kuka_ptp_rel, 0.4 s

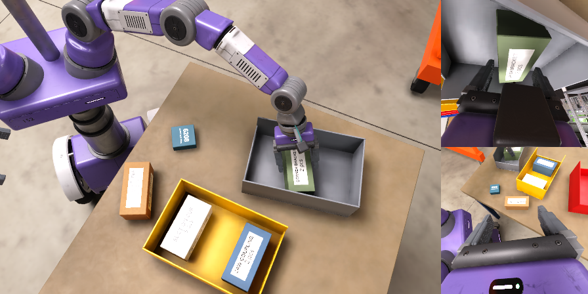R joints -11 11 -5 101 33 61 86, 445 -46 335, 13 75 -65, 99 -13 5, 94. L joints 42 52 3 47 -1 45 114, 574 591 71, 47 6 -88, 31 92 22, 84. Torso joints 203. Camera 857 296 946, -42 12 -90, 32 95 -3

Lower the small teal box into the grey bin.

R: PTP_REL {A1 0.04, A2 -0.01, A3 -0.01, A4 0.00, A5 0.02, A6 0.03, A7 -0.05}
L: PTP_REL {A1 -3.68, A2 -10.72, A3 -1.84, A4 6.08, A5 -1.84, A6 5.97, A7 -0.40}
L: GRIP(93.7)
